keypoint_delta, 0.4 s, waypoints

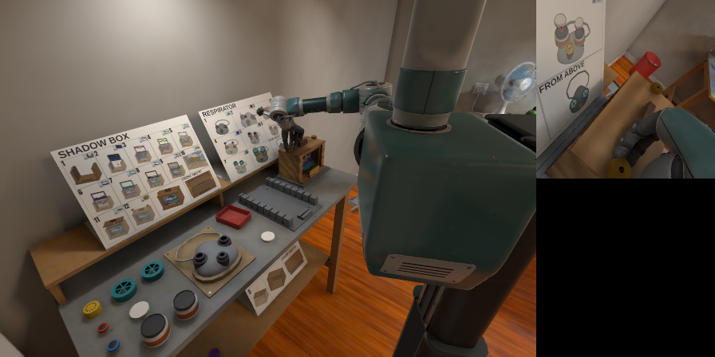R 77 438 1025, -1 100 1, 56 0 83, 23, tips 16 28 123, 24 66 125, 6 66 125, -9 42 56, -22 42 51. Base. Camera 1447, -2 50 87, 100 4 0

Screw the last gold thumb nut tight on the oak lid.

R499501502506499500493500497t500500500i500499500m500499500r500500500l500500500 B500500500
